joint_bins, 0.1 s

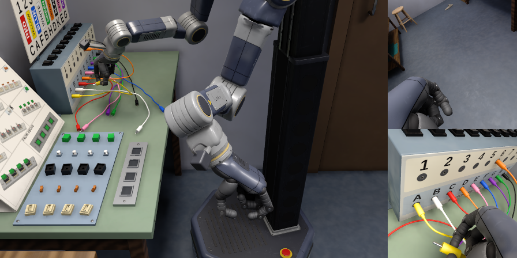R joints 37 24 -60 86 -12 -89 99, 516 -234 886, 19 16 -97, 31 -94 -9, 1, tips 18 35 106, 19 57 108, 7 45 63, -10 42 56, -22 41 51. L joints 10 25 43 94 -55 -106 98, 261 538 955, 13 20 -97, 95 -29 7, 10, tips 18 -29 106, 18 -65 107, 6 -43 74, -10 -40 66, -22 -39 59. Torso joints 692. Base. Camera 445 1000 1531, -17 -79 -58, -97 23 -4

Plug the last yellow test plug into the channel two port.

120 137 139 122 133 115 141 0 128 129 127 128 126 127 128 128 128 128 128 128 128 128 128 128 128 128 128 128 128 128 27 128 128 128 128 128 128 128 128 128 128 128 128 128 128 128 128 128 128 128
